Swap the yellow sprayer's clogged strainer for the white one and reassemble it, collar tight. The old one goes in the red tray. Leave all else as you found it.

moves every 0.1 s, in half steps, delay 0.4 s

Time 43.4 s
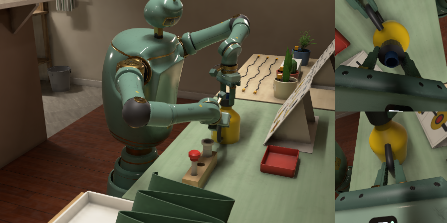C521 R553661626529558577593501464017e478614544 L563644648500600500442500581055e581574715

L500500500500394497500e462452485
L500500500500394497500e471466487
L500500500500396497500e483482492
L500500500500396497500e491492495
L501500501500396497500e495498493
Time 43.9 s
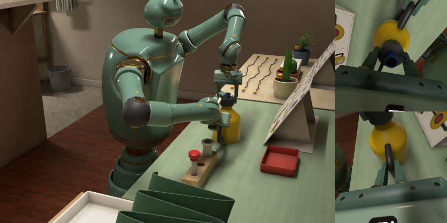C521 R553661626530558576593500464017e478614544 L562644648500600500401499483055e573561713

L501500501501396496500e501502499
L501500501503396497500e498500496
L501500501503396497500e497498494
L500500503503396497500e500500497
L502500504503396497500e488488495
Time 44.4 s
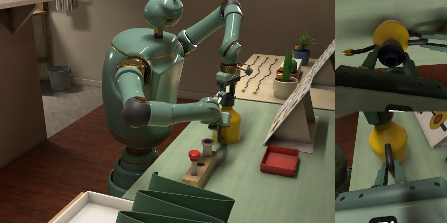C521 R553661626530558576593500463017e478614544 L562644647499600499452499412055e571559713

L502500504503396497500
L502500504503404497500
L502500504503440497500
L502500504504480498511
L502500504503498500500
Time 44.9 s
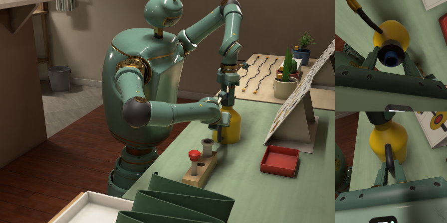C521 R553661626530558576593501464017e478614544 L562643647499600499549499413055e568556712

hold
hold
hold
hold
hold
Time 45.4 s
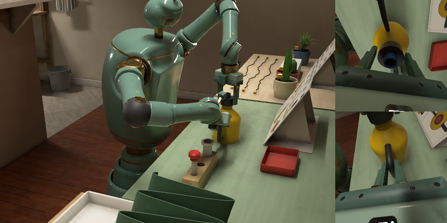C521 R553661626529557576593501464017e478614544 L563644647500600500570500429066e564553710

hold
L496498502
hold
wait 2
L500500500500544500500
L499500499500590500500
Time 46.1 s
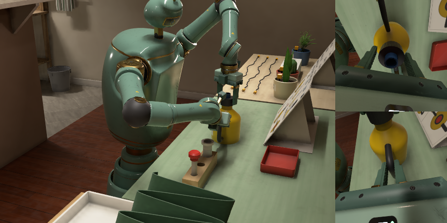C521 R553661626529557576593501464017e478614544 L562643648500600500570500429066e564553710

L500500500501604501500
L499500501501604501500
L499500501499604501500
L500500500499604501500
L499500499501604501500
L497500500501604501500
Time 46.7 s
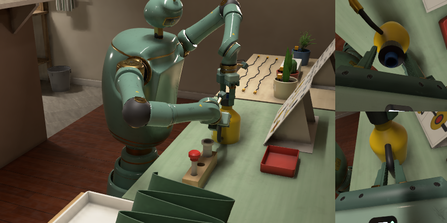C521 R553661626529557577593501464017e478614544 L562643647500600500514500401066e573562713

L497498500500604500500
L499498501500604500500
L500500500500606500500
L499500499501604501500
L499500499501604501500
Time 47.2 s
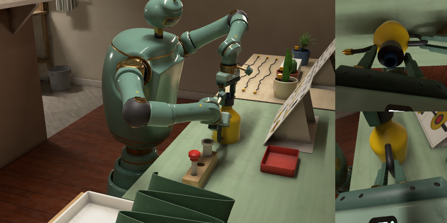C521 R553661626529557577593501464017e478614544 L562643647500600500417500444066e581575715

L497500500500604500500
L499500501500604500500
L499500501500604500500
L499500499500604500500e508550494
L499500499500604500500
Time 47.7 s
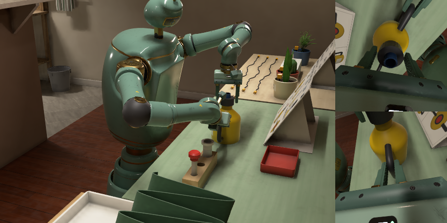C521 R553661626529557577593501464017e478614544 L562643647500600500405500531066e586587715

L497498500500604500500
L499498501500604500500e501546490
L499500501500604500500
L500500500500604500500
L499500499501606499500
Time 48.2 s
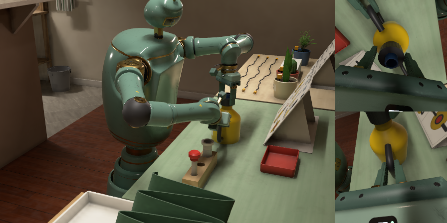C521 R553661626529557577593501464017e478614544 L562643647500600500485500599066e588600714

L497500500501604499500e498518493
L499500501500604500500e500502500
L499498501500604500500e502496504
L499498501500604500500e500498500
L500500500500604500500e500500500
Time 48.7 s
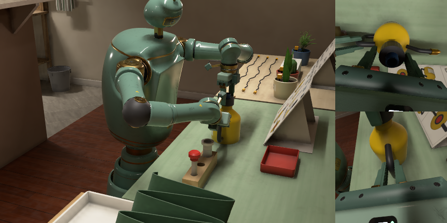C521 R553661626529557577593501464017e478614544 L562644647500600500576500565066e587610711

L500500500501606501500e500498500
L499498501501606501500
L499498501500604500500e498512496
L500500500500596500500
L499500501500560500500
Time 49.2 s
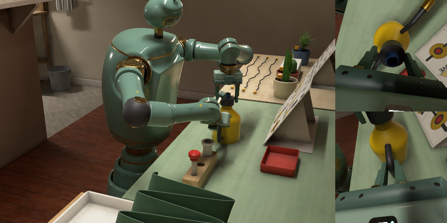C521 R553661626529557577593501464017e478614544 L562644647500600500598500481066e587609711

hold
L499498501500502500500
hold
L499500499500500500477
hold
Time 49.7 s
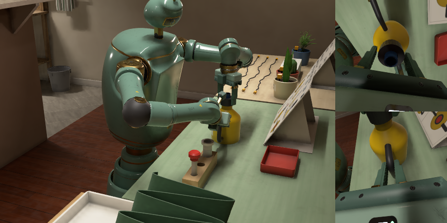C521 R553661626529557577593501464017e478614544 L562644648500600500556500417066e587613710

hold
hold
L499500501500492500500
L499500501500454500500
L499500501500414500500
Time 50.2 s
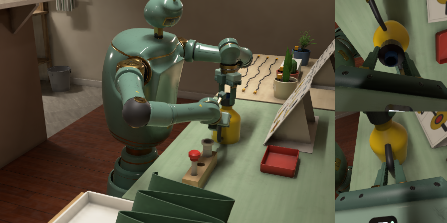C521 R553661626529557576593501464017e478614544 L562644647500600500556500417054e587613710

L499500501500398500500
L499500501500396500500
L499500501500396500500
L499500501499394499500
L497500503500394497500
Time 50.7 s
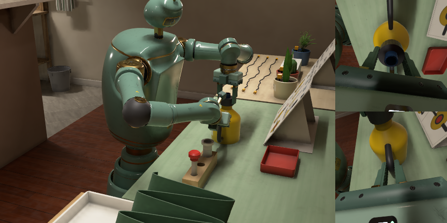C521 R553661626529558576593500464017e478614544 L562643647500600500591500458054e588606712

L497500503501396499500
L499500501500396500500
L499500501500396500500
L497500503501396499500
L496500502501396499500
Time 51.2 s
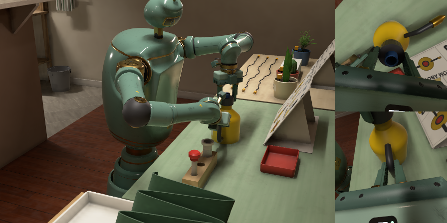C521 R553661626529558577594500465017e478614544 L562643647500600500584500555054e587592715

L497500500501396499500
L497502500501394499500
R500498500500502500500 L497502500501394499500
L497502500501396499500
L497502500501396499500
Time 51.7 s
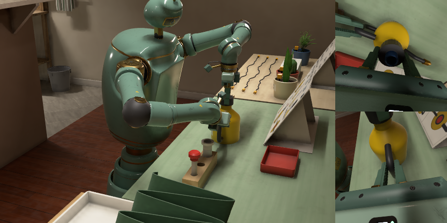C521 R553661626529557577594500465017e478614544 L563643647500600500488500599054e584580716

L499502501501396499500
L499502501501396499500
L499502501501396499500
L500502500501394499500
L500502500501394499500e477474487
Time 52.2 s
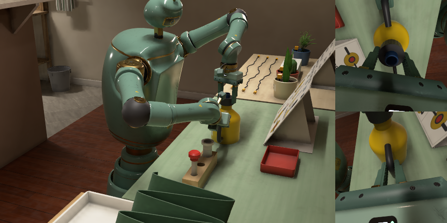C521 R553661626529558576593501464017e478614544 L562643648500600499415500552054e577567715

L500500500501396499500e491492492
L500500500501396499500e498500496
L500500500501396499500e500502497
L501500501501396499500e498500496
R499498501 L501500501501396499500e500500497
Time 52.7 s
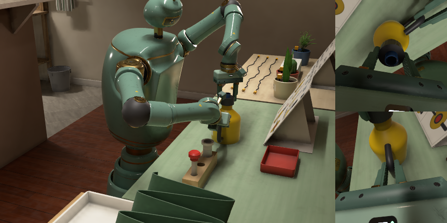C521 R553661626530558576593501463017e478614544 L562643647499600499411499455054e571559713

L500500503501396499500e501502499
L500500503503396497500e496496496
L500500503503396497500
L500500503501396499500
L500500503501402499500
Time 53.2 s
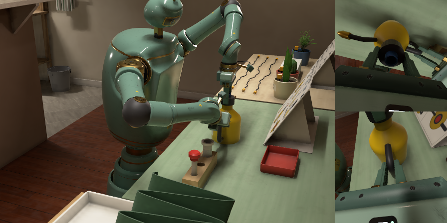C521 R553661626530558576593501463017e478614544 L562642647499600499490499400054e571559713

L502500504501440499500
L500500506501480499500
hold
hold
L500494503
